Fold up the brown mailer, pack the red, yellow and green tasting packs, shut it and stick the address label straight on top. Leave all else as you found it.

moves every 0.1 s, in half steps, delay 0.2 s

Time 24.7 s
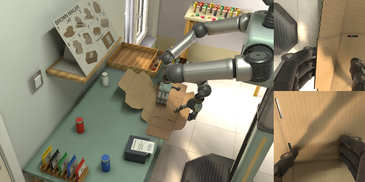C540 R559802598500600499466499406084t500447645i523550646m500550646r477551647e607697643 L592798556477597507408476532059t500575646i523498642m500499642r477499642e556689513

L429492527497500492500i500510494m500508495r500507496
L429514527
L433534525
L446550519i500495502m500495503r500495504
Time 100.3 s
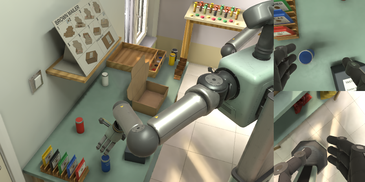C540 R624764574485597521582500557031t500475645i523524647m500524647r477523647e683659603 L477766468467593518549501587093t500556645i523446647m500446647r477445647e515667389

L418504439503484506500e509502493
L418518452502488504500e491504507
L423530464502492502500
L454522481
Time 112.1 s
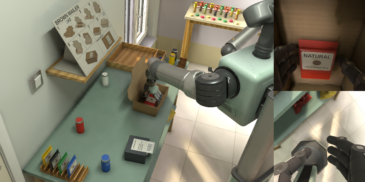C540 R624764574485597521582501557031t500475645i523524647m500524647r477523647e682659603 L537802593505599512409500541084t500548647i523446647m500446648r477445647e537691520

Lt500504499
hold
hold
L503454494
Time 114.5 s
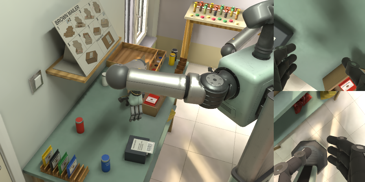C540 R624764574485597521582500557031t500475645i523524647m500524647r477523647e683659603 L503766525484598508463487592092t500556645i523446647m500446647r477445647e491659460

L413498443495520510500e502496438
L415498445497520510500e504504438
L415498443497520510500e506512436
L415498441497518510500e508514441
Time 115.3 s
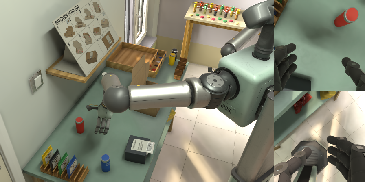C540 R624764574485597521582500557031t500475645i523524647m500524647r477523647e683659603 L464766501474596509493489599092t500556645i523446647m500446647r477445647e493662430

L415498443497520510500
L417498443497520510500
L417496443497520512500
L417496445497520512500
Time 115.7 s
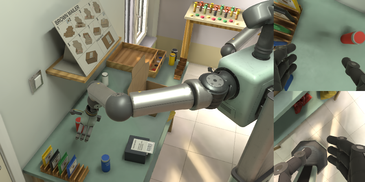C540 R624764574485597521582500557031t500475645i523524647m500524647r477523647e683659603 L445766489469594510509492599092t500556645i523446647m500446647r477445647e495663422

L415496443495520510500
L417496445495518510500
L417500447497518510500
L418516456497514508500
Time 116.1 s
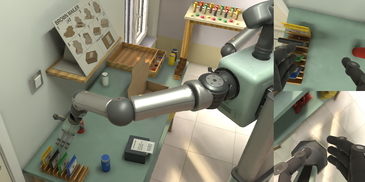C540 R624764574485597521582500557031t500475645i523524647m500524647r477523647e683659603 L425767477464593512524496597092t500556645i523446647m500446647r477445647e496664419

L423528464497510506500
L455520483
L488504497
hold
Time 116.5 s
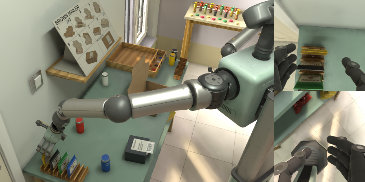C540 R624764574485597521582500557031t500475645i523524647m500524647r477523647e683659603 L406770467461591514535500594092t500556645i523446647m500446647r477445647e494667427

L506496499
L504502498
L500528498
L498552498
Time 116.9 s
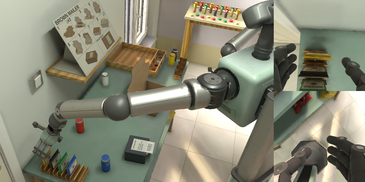C540 R624764574485597521582500557031t500475645i523524647m500524647r477523647e683659603 L404771466461591515535500594092t500556645i523446647m500446647r477445647e493668428

L498554498
L502544500
L504532498
L504522498
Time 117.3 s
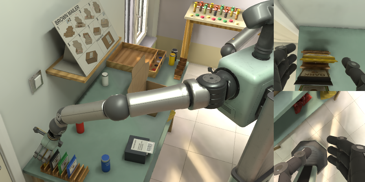C540 R624764574485597521582500557031t500475645i523524647m500524647r477523647e683659603 L404781466461591514535500594092t500556645i523446647m500446647r477445647e493673433

L504510498
hold
hold
hold
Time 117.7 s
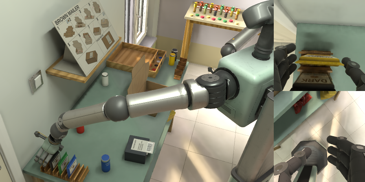C540 R624764574485597521582500557031t500475645i523524647m500524647r477523647e683659603 L404787465461591515535500594092t500556645i523446647m500446647r477445647e493677436

hold
hold
L504496502
L506494503
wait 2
L502498500
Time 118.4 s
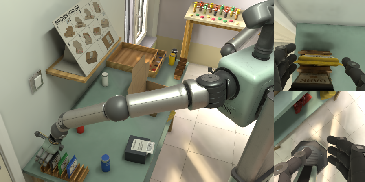C540 R624764574485597521582500557031t500475645i523524647m500524647r477523647e683659603 L404786466461591515535500594092t500556645i523446647m500446647r477445647e493677436

Lt500498500m500503500
Lt500493501m500505500
hold
Lt500493501m500505500
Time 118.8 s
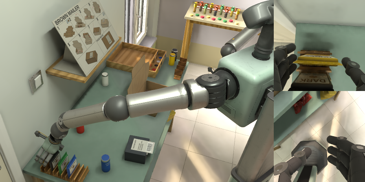C540 R624764574485597521582500557031t500475645i523524647m500524647r477523647e683659603 L404786466461591514535500594090t500555645i523446647m500447647r477445647e493677436

Lt500493500m500505500
Lt500493500m500505500
Lt500493500m500505500
Lt500493500m500505500
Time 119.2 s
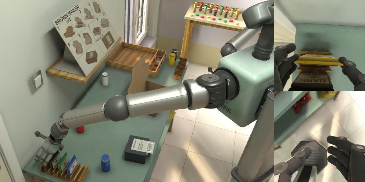C540 R624764574485597521582500557031t500475645i523524647m500524647r477523647e683659603 L404786466461591514535500594076t500547646i523446647m500453647r477445647e493677436

Lt500493500
Lt500493500
hold
Lt500493500
hold
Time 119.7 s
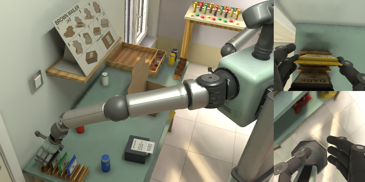C540 R624764574485597521582500557031t500475645i523524647m500524647r477523647e683659603 L404786466461591514535500594071t500542646i523446647m500454647r477445647e493677436

hold
L504478498
L504454498
L502432498
L504420498
L504408498
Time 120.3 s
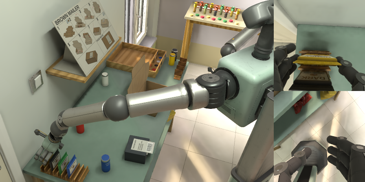C540 R624764574485597521582500557031t500475645i523524647m500524647r477523647e683659603 L404782466461591514535500594070t500541647i523446647m500453647r477445647e493674433

L504398498
L517406508502496498500
L540420522502492496500
L563450536503488494500
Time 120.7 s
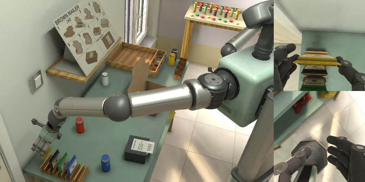C540 R624764574485597521582500557031t500475645i523524647m500524647r477523647e683659603 L404763466460591515535500594070t500541647i523446647m500453647r477445647e494665425

L582480548503484492500
L591498555503480490500e502492498
L593500558503480490500e499492506
L593502558503482490500e497494512
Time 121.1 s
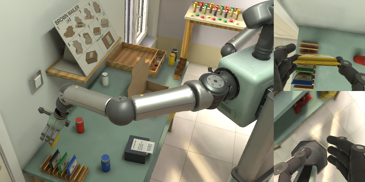C540 R624764574485597521582500557031t500475645i523524647m500524647r477523647e683659603 L416752473462592513527497596070t500541647i523446647m500453647r477445647e497662417

L593502556503482490500e496496518
L593500556505482490500e492492523
L593500556505480490500
L591500553503480490500
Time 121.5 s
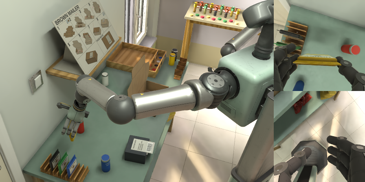C540 R624764574485597521582500557031t500475645i523524647m500524647r477523647e683659603 L436753485467594510512494599070t500541647i523446647m500453647r477445647e496661418

L593500556503480490500
L593500556503482490500
L591500555503482490500
L593500556505480490500e488486555
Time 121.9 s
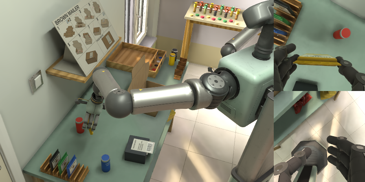C540 R624764574485597521582500557031t500475645i523524647m500524647r477523647e682659603 L456753497472596508497490599070t500541647i523446647m500453647r477445647e494659425

L593500556505480490500
L593498556503482490500
L593500556503482490500
L593500556505480492500
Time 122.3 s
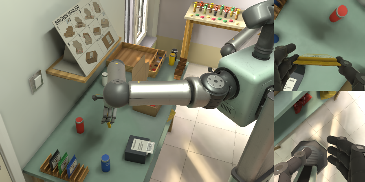C540 R624764574485597521582500557031t500475645i523524647m500524647r477523647e682659603 L476754509477597508482488598070t500541647i523446647m500453647r477445647e492657436

L591500553505480492500
L593500556503480490500e502496581
L591502555503480490500e506496583
L584502561505480490500e510502581
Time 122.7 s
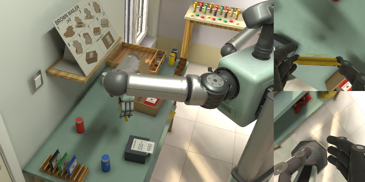C540 R624764574485597521582500557031t500475645i523524647m500524647r477523647e682659603 L496754521482598507467487594070t500541647i523446647m500453647r477445647e491657451

L582504569505478488500e514506582
L573506576505474488500e521510589
L562506583505472488500e522512581
L553508590507472487500e525516575
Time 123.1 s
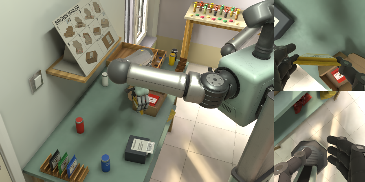C540 R624764574485597521582500557031t500475645i523524647m500524647r477523647e682659603 L515755535488599508452488587070t500541647i523446647m500453647r477445647e493657469

L545510593508470485500e527520571
L539512594508470485500
L539512596507470487500
L539514596507468487500
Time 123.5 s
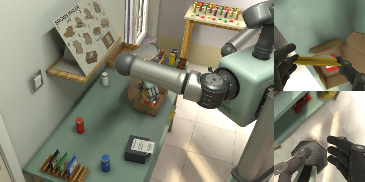C540 R624764574485597521582500557031t500475645i523524647m500524647r477523647e682659603 L527757554496599510433490573070t500541647i523446647m500453647r477445647e499660486

L537510594507468487500
L535514594507470487500
L533518592507474489500
L525534589507480491500
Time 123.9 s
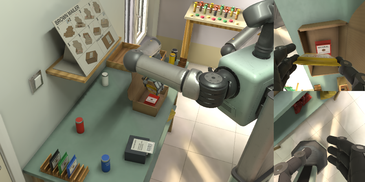C540 R624764574485597521582500557031t500475645i523524647m500524647r477523647e682659603 L536760576504599514416496555070t500541647i523446647m500453647r477445647e508666501

L514554578505488494500
L505544551
L500518518
hold
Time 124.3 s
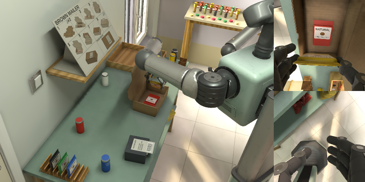C540 R624764574485597521582500557031t500475645i523524647m500524647r477523647e682659603 L542769596509598518409501541070t500541647i523446647m500453647r477445647e521673514

hold
L498496496
hold
L498510498
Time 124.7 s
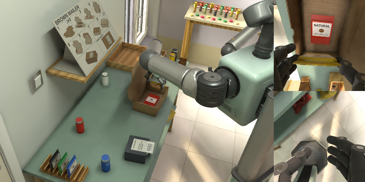C540 R624764574485597521582501557031t500475645i523524647m500524647r477523647e682659603 L542771598509598519409500541070t500541647i523446647m500453647r477445647e524675516

L493544493
L487570487500498500500
L489566485
L493546485500500502500
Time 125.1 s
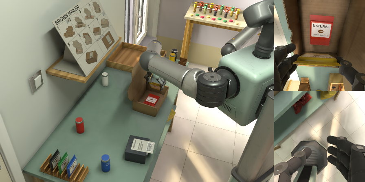C540 R624764574485597521582501557031t500475645i523524647m500524647r477523647e682659603 L541775598508598519409500541070t500541647i523446647m500453647r477445647e525677516

L494534479498500504500
L492530475496500504500
L490532477494500503500
L492534483494500501500
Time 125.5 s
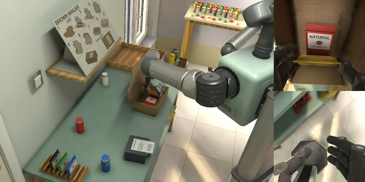C540 R624764574485597521582501557031t500475645i523524647m500524647r477523647e682659603 L539787595507598517408500540070t500541647i523446647m500453647r477445647e527684516

L495536485494500501500
L497530492494500503500
L501516494
hold
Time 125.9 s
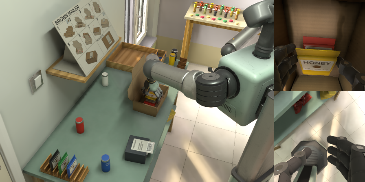C540 R624764574485597521582501557031t500475645i523524647m500524647r477523647e682659603 L537795591506599513408500540070t500541647i523446647m500453647r477445647e530688517

hold
hold
hold
hold
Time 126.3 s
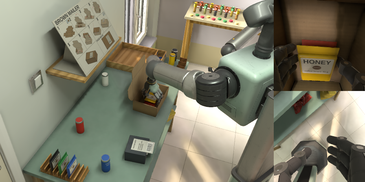C540 R624764574485597521582501557031t500475645i523524647m500524647r477523647e682659603 L537798591505599511409500541070t500541647i523446647m500453647r477445647e533689518

L498500496
hold
L499500494
hold
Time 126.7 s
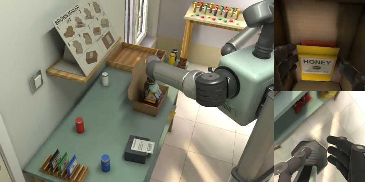C540 R624764574485597521582501557031t500475645i523524647m500524647r477523647e682659603 L537798591504599511409500540070t500541647i523446647m500453647r477445647e533689518

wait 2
Lt500505500m500495500
Lt500507500
Lm500495500
Lt500507500m500495500
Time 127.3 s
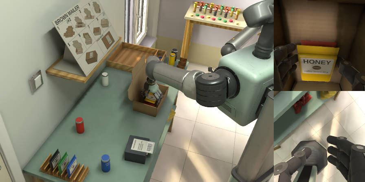C540 R624764574485597521582501557031t500475645i523524647m500524647r477523647e682659603 L537798591505599511409500540072t500541647i523446647m500452647r477445647e532689518

Lt500507499m500497500
Lt500507499
hold
Lt500505499
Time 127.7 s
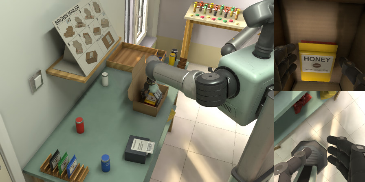C540 R624764574485597521582501557031t500475645i523524647m500524647r477523647e682659603 L537798591504599511409500540085t500549647i523446647m500446647r477445647e532689518

hold
hold
hold
L503454494
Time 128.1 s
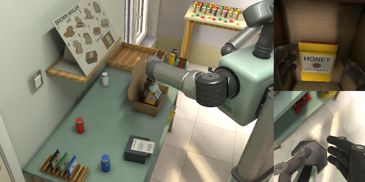C540 R624764574485597521582501557031t500475645i523524647m500524647r477523647e682659603 L537798591504599511409500540091t500555645i523446647m500446647r477445647e532689518

L505412490e453444485
L502402476e444438476
L498412456e441448464
L491430433e435460447
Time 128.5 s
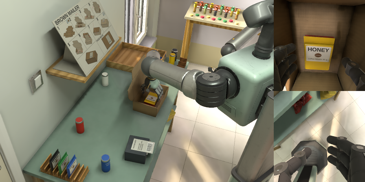C540 R624764574485597521582501557031t500475645i523524647m500524647r477523647e682659603 L537786590504599511409499540092t500555645i523446647m500446647r477445647e527683516

L485450414
L479464407498508502500
L476470403498516504500
L474478403497530510500
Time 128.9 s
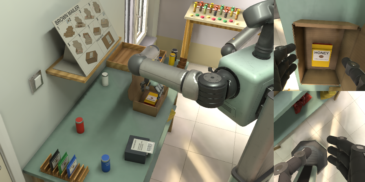C540 R624764574485597521582501557031t500475645i523524647m500524647r477523647e683659603 L535772575504599512409499541092t500555645i523446647m500446647r477445647e512674504

L470486402495540514500
L465492404494546516500
L461496406494548518500
L457496407494546518500e476474441
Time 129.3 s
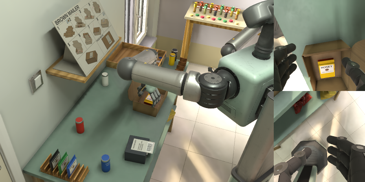C540 R624764574485597521582501557031t500475645i523524647m500524647r477523647e683659603 L528768554498600509422493562092t500555645i523446647m500446647r477445647e501669489

L451496409494542516500e477480431
L444496416495536514500e477488425
L436496419495532512500e482486424
L431498425495528512500e486492422
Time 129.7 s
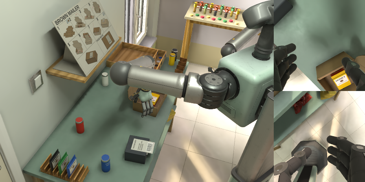C540 R624764574485597521582501558031t500475645i523524647m500524647r477523647e683659603 L517768534489599508448487585092t500555645i523446647m500446647r477445647e494664474

L427498428495524512500e490496423
L425498430495522510500
L425498430495520510500
L425496430495520510500
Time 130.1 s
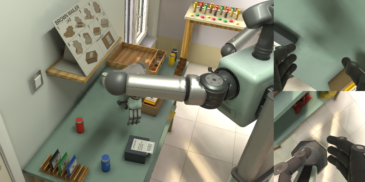C540 R624764574485597521582500557031t500475645i523524647m500524647r477523647e683659603 L502767519482598508468487594092t500555645i523446647m500446647r477445647e491662455

L427498430495522510500
L429498430495522510500
L426496432497520510500
L426496432497520512500e521502430
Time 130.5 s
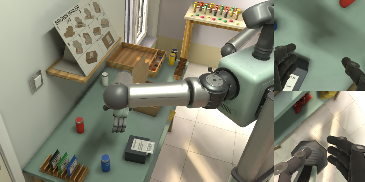C540 R624764574485597521582500557031t500475645i523524647m500524647r477523647e683659603 L485767504477597507484489598092t500555645i523446647m500446647r477445647e491662436

L427496430495522512500e521502434
L427498430495522510500e522506438
L426498432497522510500e526508440
L427496430497522512500
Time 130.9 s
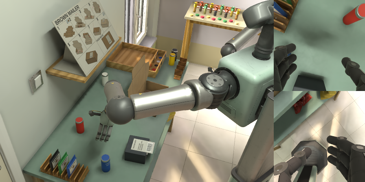C540 R624764574485597521582500557031t500475645i523524647m500524647r477523647e683659603 L468767489471595509500491600092t500555645i523446647m500446647r477445647e496663420

L427496430497520512500
L426496432495520510500
L426496434495522510500
L428496432497522510500
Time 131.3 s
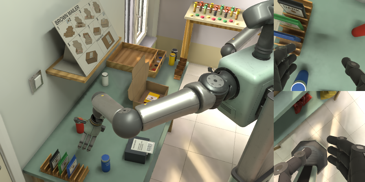C540 R624764574485597521582500557031t500475645i523524647m500524647r477523647e683659603 L451767474466593511517494598092t500555645i523446647m500446647r477445647e502665406

L428500434497520512500
L427514446497514510500
L432528461497510506500
L458522482
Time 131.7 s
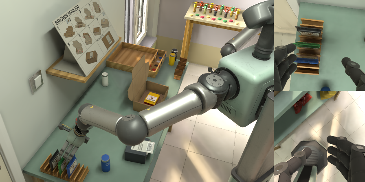C540 R624764574485597521582500557031t500475645i523524647m500524647r477523647e683659603 L433767460461591514532499595092t500555645i523446647m500446647r477445647e506666400

L488506497
hold
hold
hold
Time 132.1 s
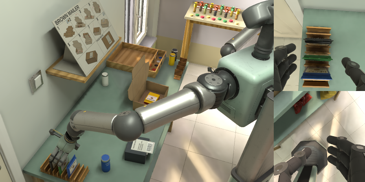C540 R623764574485597521582500557031t500475645i523524647m500524647r477523647e683659603 L425772457460591515535500594092t500555645i523446647m500446647r477445647e503666404

L502498498
L502498500
L506498503
hold
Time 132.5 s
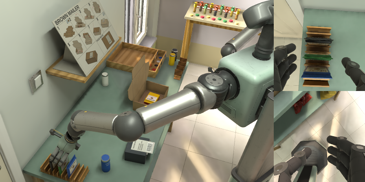C540 R624764574485597521582500557031t500475645i523524647m500524647r477523647e683659603 L426771457460591515535500594092t500555645i523446647m500446647r477445647e503666404

hold
hold
hold
L500526502
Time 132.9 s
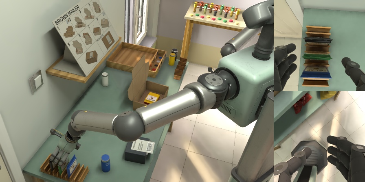C540 R624764574485597521582500557031t500475645i523524647m500524647r477523647e683659603 L426771457460591515535500594092t500555645i523446647m500446647r477445647e503666404

L495552506
L497554506
L502544502
L502532498
